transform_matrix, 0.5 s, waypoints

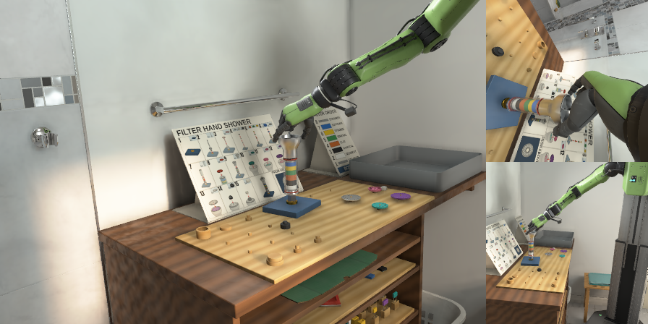R 402 -574 229, 4 -66 -75, 100 6 0, 52, tips 15 1 125, 15 93 125, 7 44 74, -10 40 66. Base. Camera 877 575 427, -27 -94 -21, -96 29 -6
matrix: -0.044 0.998 0.039 0.402 0.745 0.059 -0.665 -0.574 -0.666 0.000 -0.746 0.229; gripper: 0.052; thumb: 0.015 0.001 0.125; index: 0.015 0.093 0.125; middle: 0.007 0.044 0.074; ring: -0.010 0.040 0.066
base: 0.000 0.000 0.000

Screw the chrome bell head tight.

matrix: -0.040 0.998 0.037 0.401 0.746 0.055 -0.664 -0.575 -0.665 0.001 -0.747 0.229; gripper: 0.045; thumb: 0.015 0.005 0.125; index: 0.015 0.086 0.126; ring: -0.010 0.041 0.065
